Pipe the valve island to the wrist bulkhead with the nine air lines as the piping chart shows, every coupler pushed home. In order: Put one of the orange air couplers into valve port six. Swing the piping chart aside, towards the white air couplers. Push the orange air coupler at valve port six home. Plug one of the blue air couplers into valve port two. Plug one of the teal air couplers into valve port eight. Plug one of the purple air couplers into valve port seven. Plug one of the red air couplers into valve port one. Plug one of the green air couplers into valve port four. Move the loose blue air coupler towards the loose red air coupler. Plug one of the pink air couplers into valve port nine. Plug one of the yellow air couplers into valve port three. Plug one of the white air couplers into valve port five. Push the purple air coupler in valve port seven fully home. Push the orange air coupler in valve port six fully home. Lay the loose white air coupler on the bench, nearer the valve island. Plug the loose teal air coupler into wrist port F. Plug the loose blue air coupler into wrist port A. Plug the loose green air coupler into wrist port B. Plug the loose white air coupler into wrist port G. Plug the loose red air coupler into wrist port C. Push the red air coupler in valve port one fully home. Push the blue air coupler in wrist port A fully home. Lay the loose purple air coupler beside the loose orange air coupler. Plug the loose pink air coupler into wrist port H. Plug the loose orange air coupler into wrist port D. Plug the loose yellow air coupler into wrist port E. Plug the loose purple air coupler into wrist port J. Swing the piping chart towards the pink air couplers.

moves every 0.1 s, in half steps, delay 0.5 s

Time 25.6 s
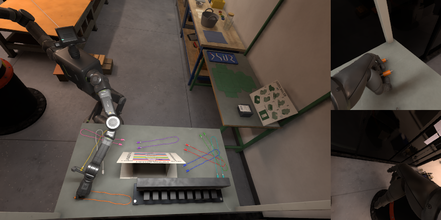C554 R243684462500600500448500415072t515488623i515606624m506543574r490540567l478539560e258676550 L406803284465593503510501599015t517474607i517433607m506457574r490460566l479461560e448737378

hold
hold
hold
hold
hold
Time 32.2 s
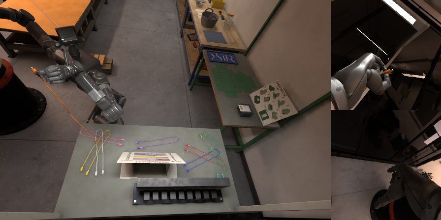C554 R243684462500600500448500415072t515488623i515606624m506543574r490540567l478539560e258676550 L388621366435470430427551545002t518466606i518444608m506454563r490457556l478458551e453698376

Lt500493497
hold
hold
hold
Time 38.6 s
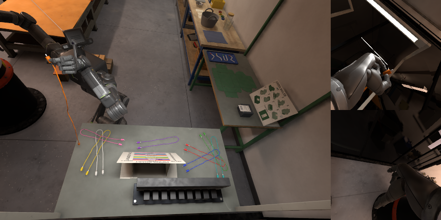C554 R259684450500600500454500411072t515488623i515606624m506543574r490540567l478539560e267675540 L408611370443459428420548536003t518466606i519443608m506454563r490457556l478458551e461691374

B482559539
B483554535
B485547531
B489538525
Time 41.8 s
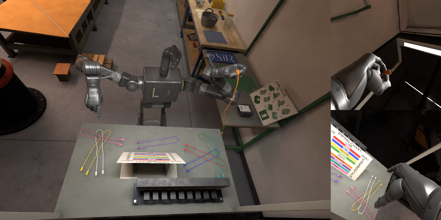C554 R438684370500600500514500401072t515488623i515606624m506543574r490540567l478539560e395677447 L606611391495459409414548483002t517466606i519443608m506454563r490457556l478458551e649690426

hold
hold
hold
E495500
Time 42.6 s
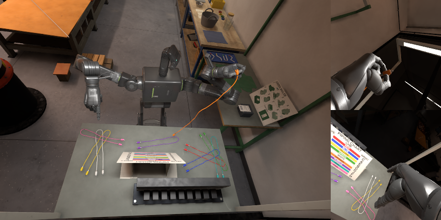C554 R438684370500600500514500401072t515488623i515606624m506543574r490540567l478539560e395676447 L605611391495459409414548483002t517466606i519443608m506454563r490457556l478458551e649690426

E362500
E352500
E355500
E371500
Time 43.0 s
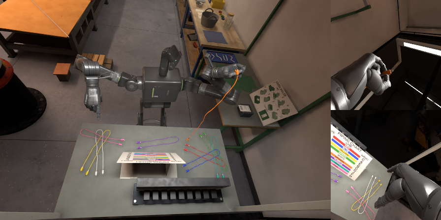C554 R438684370500600500514500401072t515488623i515606624m506543574r490540567l478539560e395676447 L605611391495459409414548483003t517466606i519443608m506454563r490457556l478458551e649690426

E398500
E434500
hold
hold
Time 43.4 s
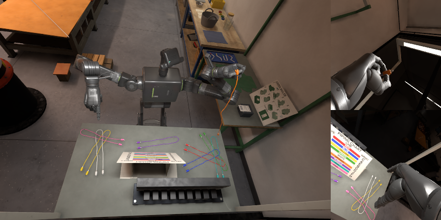C554 R438684370500600500514500401072t515488623i515606624m506543574r490540567l478539560e395676447 L605611391495459409414548483003t517466606i519443608m506454563r490457556l478458551e649690426

hold
hold
hold
hold
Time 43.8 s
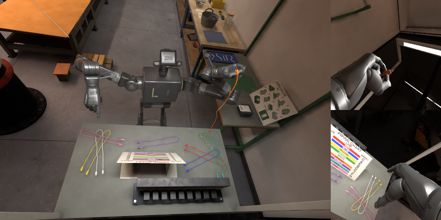C554 R438684370500600500514500401072t515488623i515606624m506543574r490540567l478539560e395676447 L605611391495459409414548483003t517466606i519443608m506454563r490457556l478458551e649690426

hold
hold
hold
hold
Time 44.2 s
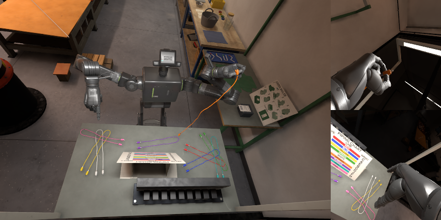C554 R438684370500600500514500401072t515488623i515606624m506543574r490540567l478539560e395676447 L605611391495459409414548483003t517466606i519443608m506454563r490457556l478458551e649690426

hold
hold
hold
hold
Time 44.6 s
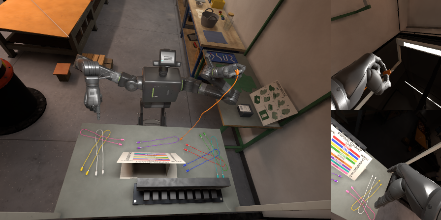C554 R438684370500600500514500401072t515488623i515606624m506543574r490540567l478539560e395676447 L605611391495459409414548483003t517466606i519443608m506454563r490457556l478458551e649690426

hold
hold
hold
hold
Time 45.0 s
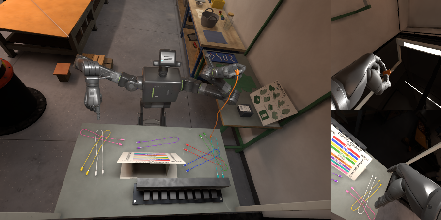C554 R438684370500600500514500401072t515488623i515606624m506543574r490540567l478539560e395676447 L605611391495459409414548483003t517466606i519443608m506454563r490457556l478458551e649690426

hold
hold
hold
hold
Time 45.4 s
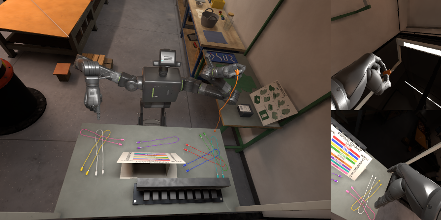C554 R438684370500600500514500401072t515488623i515606624m506543574r490540567l478539560e395676447 L605611391495459409414548483003t517466606i519443608m506454563r490457556l478458551e649690426

hold
hold
hold
hold
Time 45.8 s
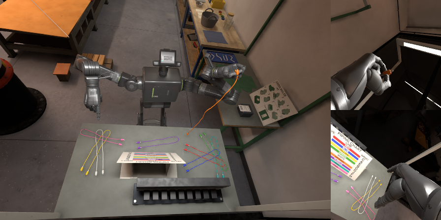C554 R438684370500600500514500401072t515488623i515606624m506543574r490540567l478539560e395676447 L605611391495459409414548483003t517466606i519443608m506454563r490457556l478458551e649690426

hold
hold
hold
Lt502494497
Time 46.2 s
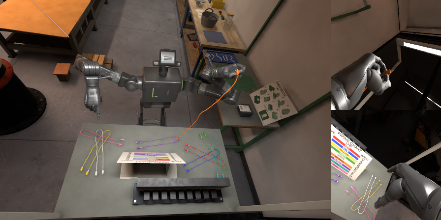C554 R438684370500600500514500401072t515488623i515606624m506543574r490540567l478539560e395676447 L605611391495459409414548483003t517466606i519443608m506454563r490457556l478458551e649690426

hold
hold
hold
hold
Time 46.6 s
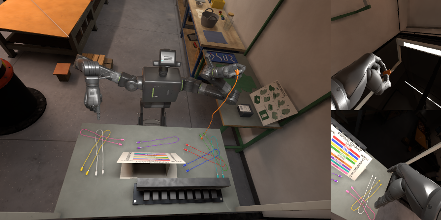C554 R438684370500600500514500401072t515488623i515606624m506543574r490540567l478539560e395676447 L605611391495459409414548483003t517466606i519443608m506454563r490457556l478458551e649690426

hold
hold
hold
hold
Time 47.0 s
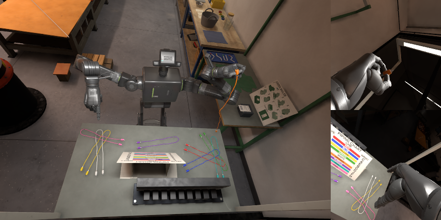C554 R438684370500600500514500401072t515488623i515606624m506543574r490540567l478539560e395676447 L605611391495459409414548483003t518466606i519443608m506454563r490457556l478458551e649690426

hold
hold
hold
hold
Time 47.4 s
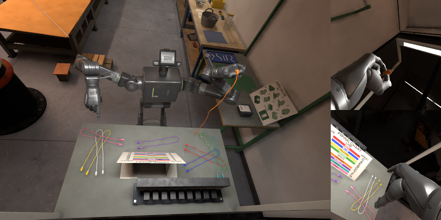C554 R438684370500600500514500401072t515488623i515606624m506543574r490540567l478539560e395676447 L605611391495459409414548483003t518466606i519443608m506454563r490457556l478458551e649690426

hold
hold
hold
hold
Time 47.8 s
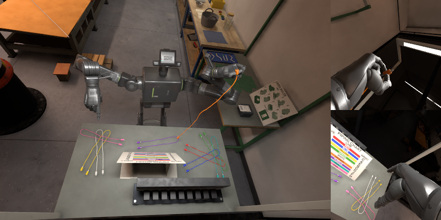C554 R438684370500600500514500401072t515488623i515606624m506543574r490540567l478539560e395676447 L605611391495459409414548483003t518466606i519443608m506454563r490457556l478458551e649690426

hold
hold
hold
R498500498500502498500
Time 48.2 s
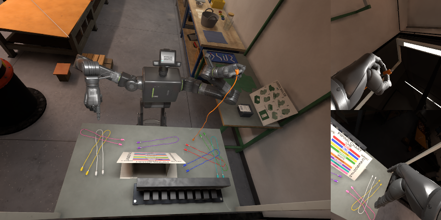C554 R438684370500600500514500401072t515488623i515606624m506543574r490540567l478539560e395676447 L605611391495459409414548483003t518466606i519443608m506454563r490457556l478458551e649690426

R493504495501504494500
R485508494501506490500
R479514491500508486500e488530500
R475520489500510482500e486536502
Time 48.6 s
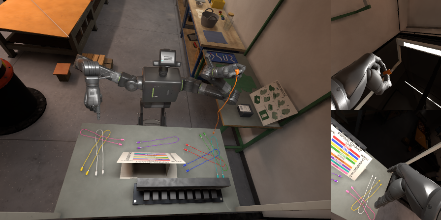C554 R438684370500600500514500401072t515488623i515606624m506543574r490540567l478539560e395676447 L605611391495459409414548483003t518466606i519443608m506454563r490457556l478458551e649690426

R472526484501512478500e484546498
R472532480503514476500e483554490
R475540474504514472500e484562484
R482546467506512471500e485568476
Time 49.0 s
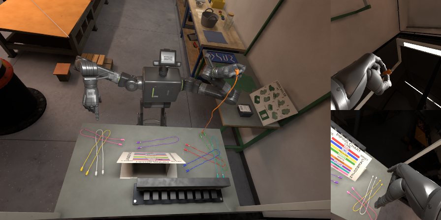C554 R436685369505600500511500401072t515488623i515606624m506543574r490540567l478539560e394678447 L605611391495459409414548483003t518466606i519443608m506454563r490457556l478458551e649690426

R491550460506510469500e489572466
R505554452509510467500e492576456
R522558446511506467500e500574445
R540558441512502469500e505572432
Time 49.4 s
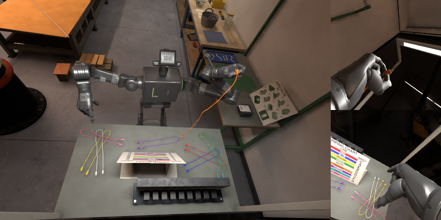C554 R431691366520598500502500400072t515488623i515606624m506543574r490540567l478539560e391687447 L605611391495459409414548483003t518466606i519443608m506454563r490457556l478458551e649690426

R559556438514500474500e515564421
R580548434515496478500e524552413 Lt499494497i502509495
R598540437515490482500e533534406
R611532443514486488500e539522407
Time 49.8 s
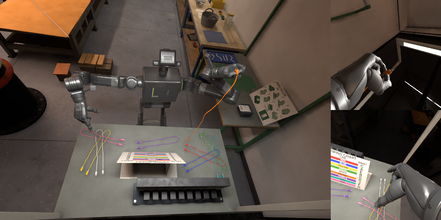C554 R431701358542591503496505400072t515488623i515606624m506543574r490540567l478539560e388702440 L605610391495459409414548483003t518466606i519443608m506454563r490457556l478458551e649690426

R618526450515484492500e545508407
R619522460514482500500e549494412
R617516470513480506500e552478416
R614512477511480510500e553466425
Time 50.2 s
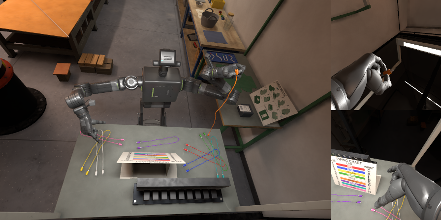C554 R443711347557581512499515401072t515488623i515606624m506543574r490540567l478539560e391714426 L605611391495459409414548483003t518466606i519443608m506454563r490457556l478458551e649690426

R607508483508482513500e554456433
R598506489507482519500e557446437
R588504492505484523500e556442445
R577502495502488527500e559436454
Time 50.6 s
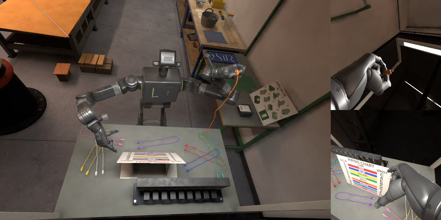C554 R466716338557577527511525404072t515488623i515606624m506543574r490540567l478539560e400717407 L605611391495460409414548483003t517466606i520443608m506454563r490457556l478458551e649690426

R565498495498492528500e556434463
R555496496498494528500e554428473
R543494496496496528500e551430481
R531490494494498527500e548430488
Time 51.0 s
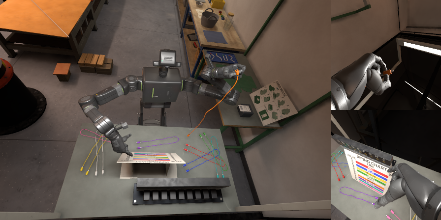C554 R486718335544581539521533408072t515488623i515606624m506543574r490540567l478539560e411708393 L605611391495459409414548483003t517466606i520443608m506454563r490457556l478458551e649690426

R521488493494500527500e545434494
R511488491492502525500e540438500
R505486493493504523500e536444503
R501486494493504521500e531450506 Lt502494497
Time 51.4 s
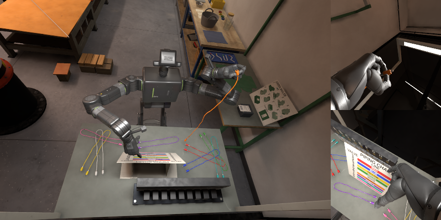C554 R498719333526587542519538409072t515488623i515606624m506543574r490540567l478539560e422696385 L606611390495460409414548483003t517466606i520443608m506454563r490457556l478458551e649690426

R499486494494504517500e527458506
R497488495494504513500e521468507
R497488495495502509500e516478504
R496492499497502508500e512484504
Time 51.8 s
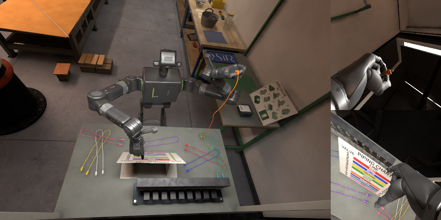C554 R501717331510592538512537408072t515488623i515606624m506543574r490540567l478539560e431682383 L606611390495459409414548483003t517466606i520443608m506454563r490457556l478458551e649690426

hold
R498498502
hold
hold
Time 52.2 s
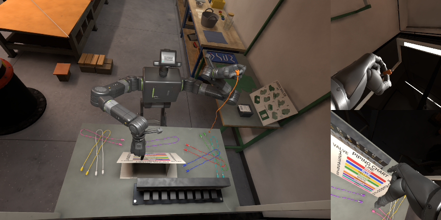C554 R501715330501594534506534406072t515488623i515606624m506543574r490540567l478539560e437674385 L606611390495459409414548483003t518466606i520443608m506454563r490457556l478458551e649690426

hold
hold
R497496504
hold
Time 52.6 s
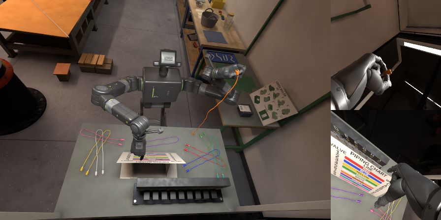C554 R500714329498594533504533406072t515488623i515606624m506543574r490540567l478539560e438672385 L606611391495459409414548483003t518466606i520443608m506454563r490457556l478458551e649690426

hold
hold
hold
hold
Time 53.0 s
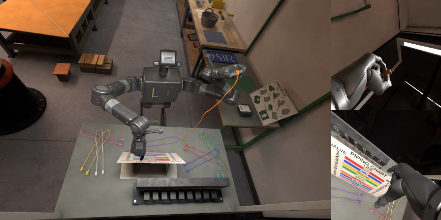C554 R500714329498594533504533406072t515488623i515606624m506543574r490540567l478539560e438672385 L606611390495459409414548483003t518466606i520443608m506454563r490457556l478458551e649690426

hold
hold
hold
hold
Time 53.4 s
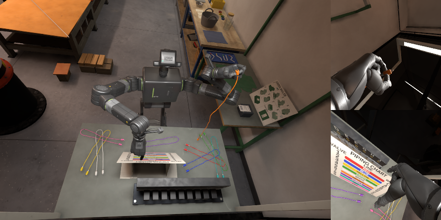C554 R500714330498594533504533406072t515488623i515606624m506543574r490540567l478539560e438672385 L606611391495459409414548483003t518466606i520443608m506454563r490457556l478458551e649690426

hold
hold
hold
hold
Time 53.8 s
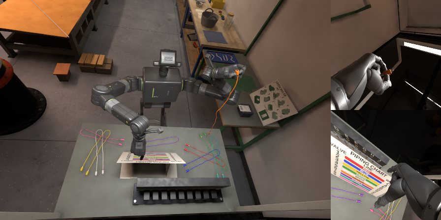C554 R500714329498594533504533406072t515488623i515606624m506543574r490540567l478539560e438672385 L606611390495459409414548483003t518466606i520443608m506454563r490457556l478458551e649690426

hold
hold
hold
hold
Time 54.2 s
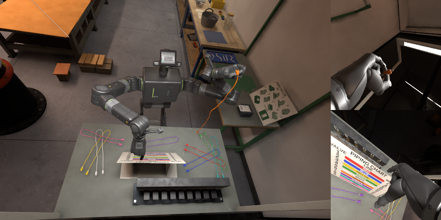C554 R500714329498594533504533406072t515488623i515606624m506543574r490540567l478539560e438672385 L606611390495459409414548483003t518466606i520443608m506454563r490457556l478458551e649690426

R514504490502500500500t500505501i500496501
R528512474506500501500t500510502i500490502
R542522459512498500500t500512501i500488501
R549526450514498500500t500511499i500487495
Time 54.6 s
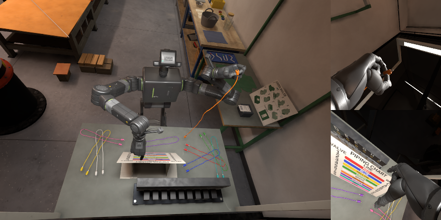C554 R500714329498594533504533406072t515488623i515606624m506543574r490540567l478539560e438672385 L606611390495459409414548483003t518466606i520443608m506454563r490457556l478458551e649690426

R554528447516500500500t500510494i500489491
R552528449514500502500t500511488i501489484
R542532457510500501500t501511484i501489487
R533538466508500501500t501509488i501491493
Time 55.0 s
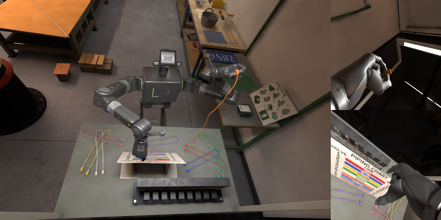C554 R504716326498593536504536407060t515495625i515598626m506543574r490540567l478539560e442673383 L606611391495459409414548483003t518466606i520443608m506454563r490457556l478458551e649690426

R517544482i500497498
R505548495t500503498i500497500
R495546509t500502499i500499499e476510497
R494542517t500504499i501496499r500500499l501500499
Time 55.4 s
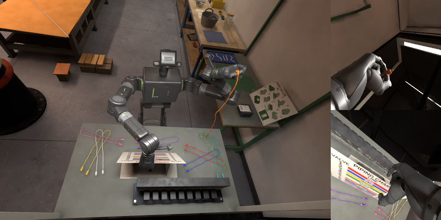C554 R514721316497589546505546411035t516511616i516580612m506543574r490540567l478539560e460678376 L606611390495460409414548483003t518466606i520443608m506454563r490457556l478458551e649690426

R495536522t500502500i500499500l501500500
R497532522t500502500i500498500
R497530520t500505499i500495498m500500497r500500497l500500498
R498528518t500501500i500501500m500500501r499500500l500500501
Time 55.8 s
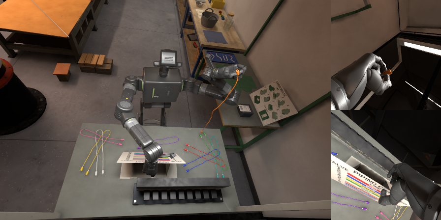C554 R518730313497587548505549413025t516518607i516573608m506543574r490540567l478539560e469685373 L606611391495459409414548483003t518466606i520443608m506454563r490457556l478458551e649690426

R498522514500500498500t500499500m500500501r500500501l500500501
R496514512
R497506508
hold
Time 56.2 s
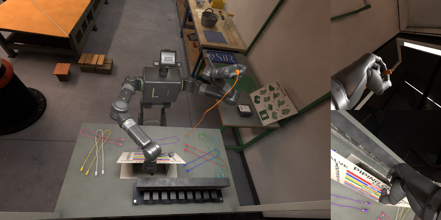C554 R517738316497588548505548412020t516522606i517571607m506543574r490540566l479539559e464686372 L606611391495459409414548483003t518466606i520443608m506454563r490457556l478458551e649690426

hold
hold
Rm500500501
Rt501505500i501495500
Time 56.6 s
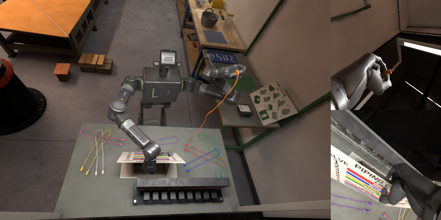C554 R517742319497588548505548413021t516522606i517572607m506543574r490540566l479539560e460687372 L606611390495460409414548483003t518466606i520443608m506454563r490457556l478458551e649690426

hold
Ri500495500
Ri500495500
Rt500501500
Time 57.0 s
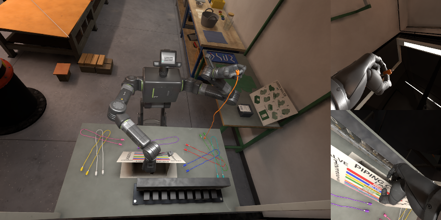C554 R517742319497588548505548413021t516522606i517572607m506543574r490540566l479539560e460687372 L606611390495459409414548483003t518466606i520443608m506454563r490457556l478458551e649690426

Rt500502500i500495500
Rt500503500i500495500
Rt500504500i500495500
Rt500504500i500495500
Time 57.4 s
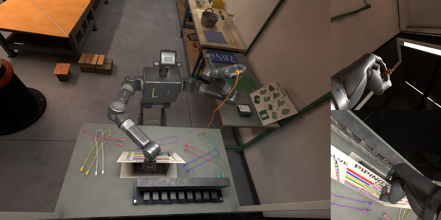C554 R517742319497588548505548413013t517526606i517567607m506543575r490540566l479539560e460687372 L606611390495459409414548483003t518466606i520443608m506454563r490457556l478458551e649690426

Rt500504500i500495500
Rt500503500i500495500
Rt500503500i500495500
Rt500501500i500497500
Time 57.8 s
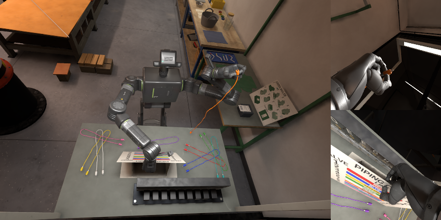C554 R517742319497588548505548413008t517529606i518561608m506543575r490540566l479539560e460687372 L606611390495459409414548483003t518466606i520443608m506454563r490457556l478458551e649690426

Rt501502498i501497497m500500499r500500499l500500499
Rt502508495i502493494m500500497r500500497l500500497
Rt502513493i503489492
Rt502514493i502490494m500500497r500500497l501500497
